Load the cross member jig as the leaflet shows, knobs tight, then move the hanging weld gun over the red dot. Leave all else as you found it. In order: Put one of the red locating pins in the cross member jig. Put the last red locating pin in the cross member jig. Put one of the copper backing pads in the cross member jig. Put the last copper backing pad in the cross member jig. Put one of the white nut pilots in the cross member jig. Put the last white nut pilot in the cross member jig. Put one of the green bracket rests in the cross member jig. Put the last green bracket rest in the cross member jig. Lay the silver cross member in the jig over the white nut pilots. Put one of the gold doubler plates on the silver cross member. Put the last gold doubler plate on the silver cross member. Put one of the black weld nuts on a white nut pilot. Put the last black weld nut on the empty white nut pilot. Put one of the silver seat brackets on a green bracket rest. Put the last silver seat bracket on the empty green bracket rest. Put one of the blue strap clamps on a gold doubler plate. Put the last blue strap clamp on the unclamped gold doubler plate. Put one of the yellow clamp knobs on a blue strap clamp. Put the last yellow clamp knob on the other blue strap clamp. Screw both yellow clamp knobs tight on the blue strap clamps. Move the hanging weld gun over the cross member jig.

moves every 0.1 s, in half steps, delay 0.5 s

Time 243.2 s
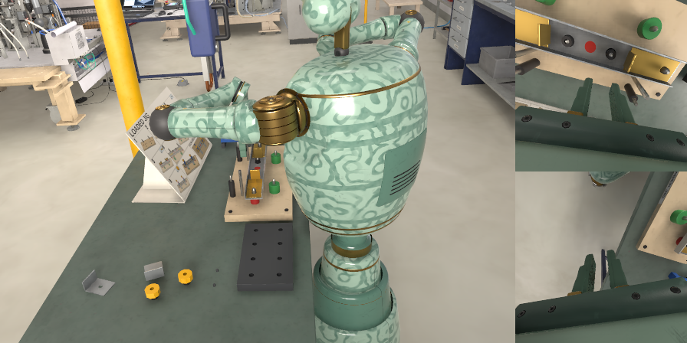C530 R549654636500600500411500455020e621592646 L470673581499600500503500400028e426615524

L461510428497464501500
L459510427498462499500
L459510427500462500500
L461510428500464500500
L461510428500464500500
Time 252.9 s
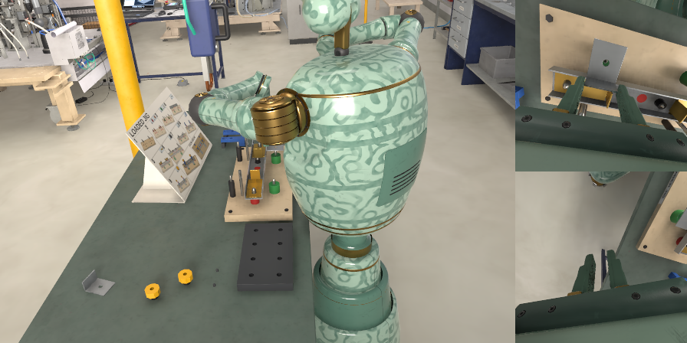C530 R549654636500600500411500455020e620592646 L490681615503600500495500400050e448619555

L500502500
hold
hold
L500500500500500500514
hold
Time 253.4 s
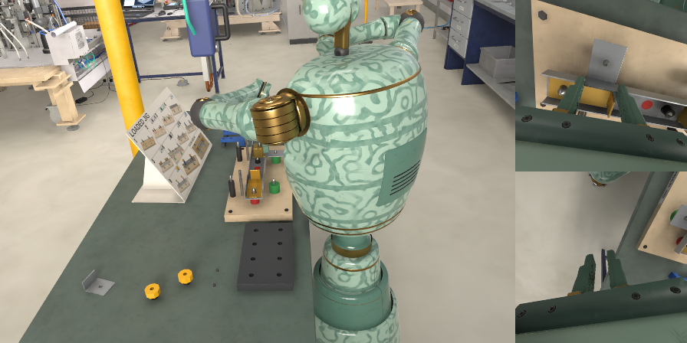C530 R549654636500600500411500455020e620592646 L490687615503600500495500400050e449622554

hold
hold
hold
hold
L499466497
L495434492502498501500
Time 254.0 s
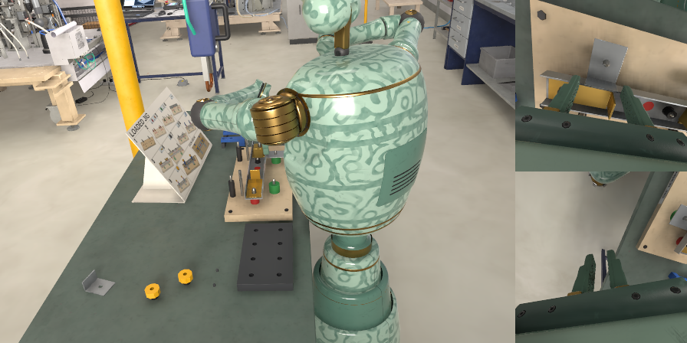C530 R549654636500600500411500455020e620592646 L490688615503600500495500400064e449623554

L476440470500492500500
L455462443500486500500
L438484428500482500500e439500431
L431498420497480501500e438508419
L431506417497480501500
L431508417499480502500
L429506416497478501500
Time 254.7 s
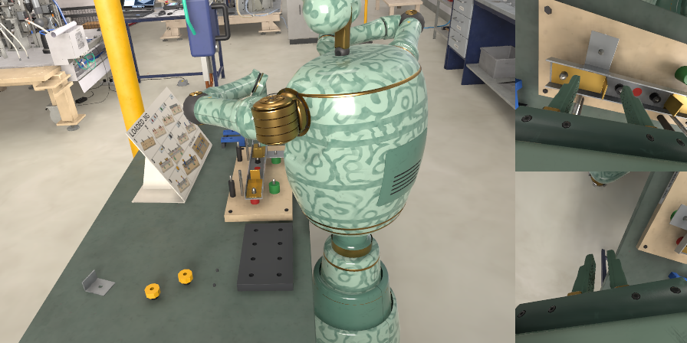C530 R549654636500600500411500455020e620592646 L487678613503600501497501400064e445616552

L430506414498478499500
L431508417498480499500
L431508417497480501500
L431508417497480501500
L431508417497480501500
